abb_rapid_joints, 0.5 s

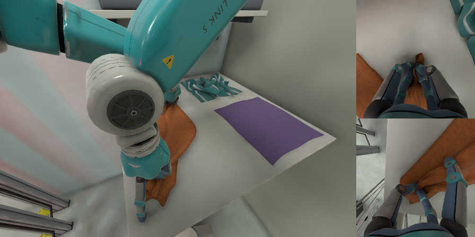R joints 96 3 -113 97 -95 49 36, 281 37 17, 1 0 -100, -21 -98 0, 0, tips 0 -4 123, 75 0 122, 0 9 122, -75 0 122. L joints 75 2 -93 48 -130 56 39, 587 -14 16, 54 3 -84, 63 -67 38, 3, tips 0 6 124, 10 0 124, 0 -10 123, -7 0 123. Torso joints 497. Base. Head -6 42. Camera 159 -9 297, 74 -8 -67, -10 -99 0
T_ROB_R: MoveAbsJ [96.2,3.0,-113.2,96.8,-95.5,49.4,36.2], vmax, fine, tool0;
T_ROB_R: g_MoveTo 0.0;
T_ROB_R: Set_thumb [0.0,-4.0,123.3];
T_ROB_R: Set_index [75.4,0.0,121.8];
T_ROB_R: Set_middle [0.0,8.9,122.2];
T_ROB_R: Set_ring [-75.4,0.0,121.9];
T_ROB_L: MoveAbsJ [74.9,2.0,-93.2,47.7,-130.2,56.1,38.6], vmax, fine, tool0;
T_ROB_L: g_MoveTo 2.7;
T_ROB_L: Set_thumb [0.0,5.9,124.1];
T_ROB_L: Set_index [10.0,0.0,124.1];
T_ROB_L: Set_middle [0.0,-10.2,122.7];
T_ROB_L: Set_ring [-7.5,0.0,123.2];
Set_torso [497.2];
Set_base [0.0,0.0,0.0];
Set_head [-6.0,42.1];

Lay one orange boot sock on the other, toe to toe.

T_ROB_R: MoveAbsJ [98.4,4.6,-111.2,99.1,-93.8,50.6,36.0], vmax, fine, tool0;
T_ROB_R: Set_thumb [0.0,23.2,101.1];
T_ROB_R: Set_index [75.5,0.0,121.7];
T_ROB_R: Set_middle [0.0,-26.0,90.9];
T_ROB_R: Set_ring [-75.7,0.0,121.5];
T_ROB_L: MoveAbsJ [77.4,7.0,-94.2,59.3,-134.6,61.2,47.6], vmax, fine, tool0;
T_ROB_L: g_MoveTo 0.0;
T_ROB_L: Set_thumb [0.0,-23.4,100.6];
T_ROB_L: Set_index [-27.4,0.0,90.1];
T_ROB_L: Set_middle [0.0,26.0,91.2];
T_ROB_L: Set_ring [29.1,0.0,88.8];
